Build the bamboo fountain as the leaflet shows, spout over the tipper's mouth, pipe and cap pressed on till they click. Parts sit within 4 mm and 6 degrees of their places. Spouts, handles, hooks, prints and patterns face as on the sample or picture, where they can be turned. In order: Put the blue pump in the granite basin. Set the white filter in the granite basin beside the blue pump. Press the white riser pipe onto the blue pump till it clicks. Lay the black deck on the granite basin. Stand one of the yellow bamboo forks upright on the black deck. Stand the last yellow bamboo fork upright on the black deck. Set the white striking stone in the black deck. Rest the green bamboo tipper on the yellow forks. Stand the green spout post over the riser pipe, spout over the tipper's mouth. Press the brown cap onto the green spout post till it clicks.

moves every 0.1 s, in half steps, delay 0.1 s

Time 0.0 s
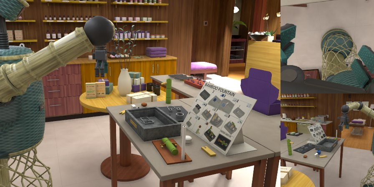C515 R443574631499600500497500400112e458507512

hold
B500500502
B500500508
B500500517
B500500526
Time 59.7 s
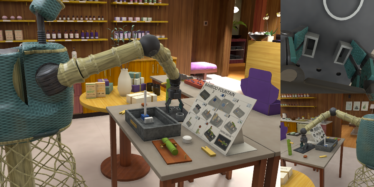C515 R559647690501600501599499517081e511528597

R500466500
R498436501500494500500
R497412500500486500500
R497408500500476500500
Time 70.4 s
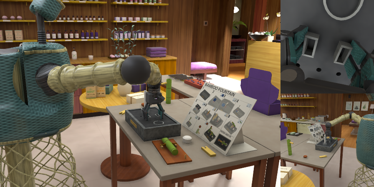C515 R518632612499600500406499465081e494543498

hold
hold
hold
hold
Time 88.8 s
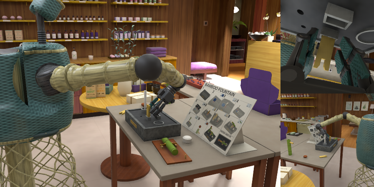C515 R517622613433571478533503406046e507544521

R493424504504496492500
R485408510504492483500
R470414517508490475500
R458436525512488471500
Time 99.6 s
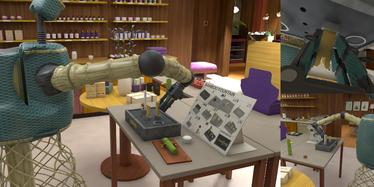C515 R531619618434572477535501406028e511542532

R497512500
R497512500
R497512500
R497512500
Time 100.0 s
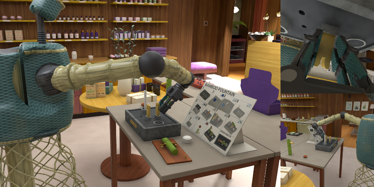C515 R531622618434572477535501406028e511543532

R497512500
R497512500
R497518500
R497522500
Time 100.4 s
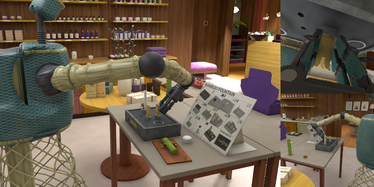C515 R531622618433571476535501406028e511544533

R500500500500500500500
R497500500
R497500500
R497500500500500497500
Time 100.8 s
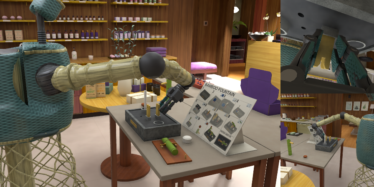C515 R531622618433571476534501406028e511544533

hold
hold
R497502500500500500517
hold
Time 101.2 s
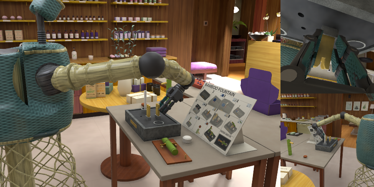C515 R531622618434571477534501406028e511543532

hold
hold
hold
hold
R498480501500500500528
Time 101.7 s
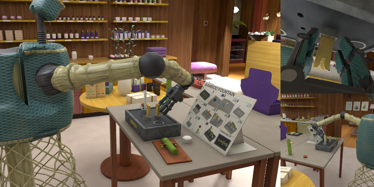C515 R531622618434571477534501406046e511544532

R503464497502500499500
R531462484502504493500
R558474469502508487500
R577490461507510481500
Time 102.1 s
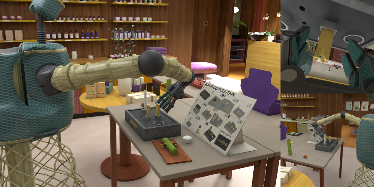C515 R537615615437575479532501405074e509541529

R582504457509514474500
R575510452508516469500
R567512443507516468500
R557514434504516468500
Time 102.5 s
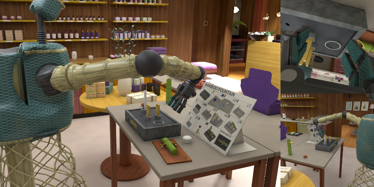C515 R552617606450586489523501403074e505541519

R543514424504516468500
R528514416504516468500
R515512412503516466500
R505518412501516467500
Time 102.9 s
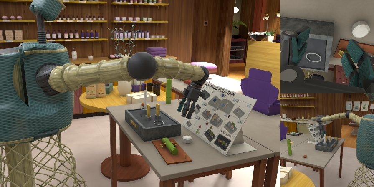C515 R561620589470595497511500401074e496542501

R500524416501516467500
R499536433500514472500
R500546450501512476500
R501542473500508482500
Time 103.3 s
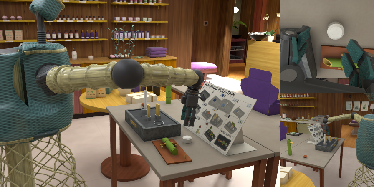C515 R561628571494600500499500400074e484547484

R499532490500506487500
R499516498499504493500
hold
hold
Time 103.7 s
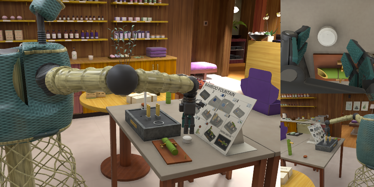C515 R561632569500600500496500400074e482549482

hold
R501516502
R501536502
R500552500498498501500
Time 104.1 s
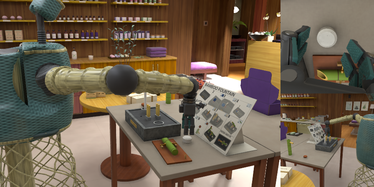C515 R562636569500600500496500400074e483550482

R500554500
R500544500499500498500
R498530501
R498514501
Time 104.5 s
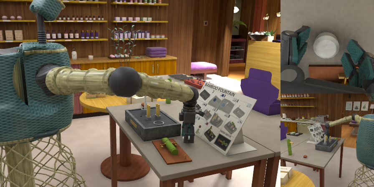C515 R562646569500600499496499400074e485552484

hold
hold
hold
R498498501500500500468
hold
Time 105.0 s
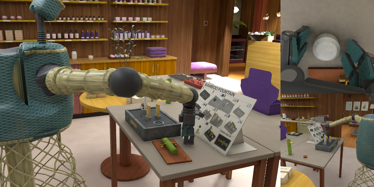C515 R562647569500600499496499400073e485552484

hold
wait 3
R498498501500500500495
hold
hold
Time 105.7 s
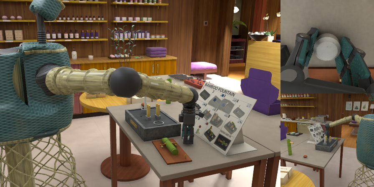C515 R562647569500600499496499400046e485552484

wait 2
R498484501
R498466501500502500500
R497440505500512500500
R492422506500522500500
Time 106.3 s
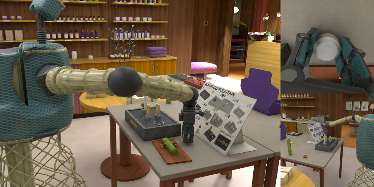C515 R562642569500600500495500400046e483550483

R486422509500530500500
R482432513498534501500
R474440519498536501500
R468446524500538500500
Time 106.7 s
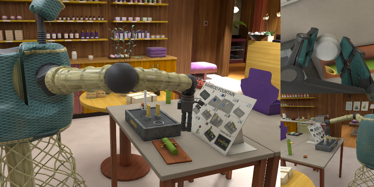C515 R559627571500600499472499404046e481546482

R458454528500538500500e492494494
R451462531500538500500
R449476535501536502500
R447484537501536502500
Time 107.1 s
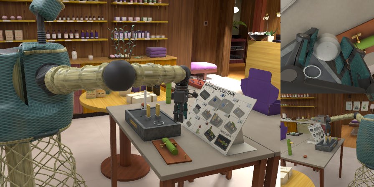C515 R549618577500600499446500416046e479544480

R444490536500536503500
R443496538498538501500
R444502539500538500500
R444506539500536500500
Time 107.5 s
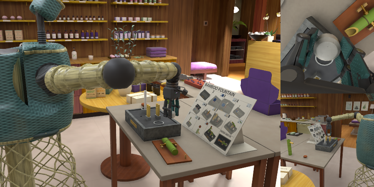C515 R536617586500600499423499437046e480542481

R446514535501536502500
R452522533501534502500
R467526523501528502500
R480526514500522500500
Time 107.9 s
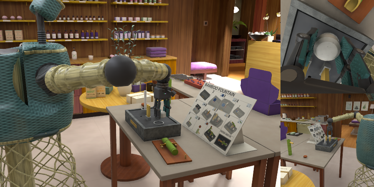C515 R527621593499600499409499457046e482541484

R490522506500516500500
R497516503500510500500
R498508501
hold
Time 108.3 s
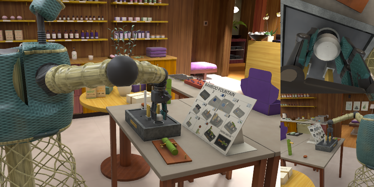C515 R525625594499600499406499465046e483542484

hold
hold
R500498500
R500502500
R500506500
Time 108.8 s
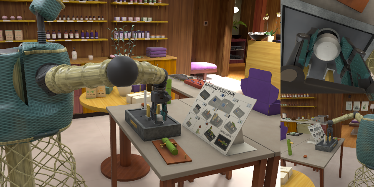C515 R525626593499600499406499465046e482542484

R501510502
R500510503
R498508501
R497508500
